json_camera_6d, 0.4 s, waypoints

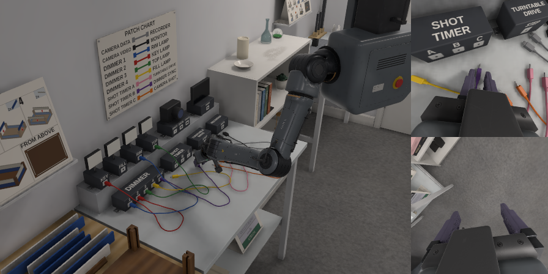R 809 -243 2268, 0 86 51, 88 -24 40, 94. L -28 115 1960, -30 38 88, 88 -24 40, 24. Base. Camera 1126, 0 -86 -51
{"right": {"position": [0.809, -0.243, 2.268], "rotation": [-0.467, -0.450, 0.761, 0.884, -0.240, 0.401], "gripper": 0.094}, "left": {"position": [-0.028, 0.115, 1.960], "rotation": [-0.366, -0.894, 0.258, 0.881, -0.244, 0.405], "gripper": 0.024}, "base": [0.000, 0.000, 0.000]}

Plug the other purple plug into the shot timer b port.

{"right": {"position": [0.809, -0.243, 2.268], "rotation": [-0.467, -0.450, 0.761, 0.884, -0.240, 0.401], "gripper": 0.094}, "left": {"position": [-0.029, 0.121, 1.962], "rotation": [-0.366, -0.894, 0.257, 0.881, -0.243, 0.406], "gripper": 0.024}, "base": [0.000, 0.000, 0.000]}
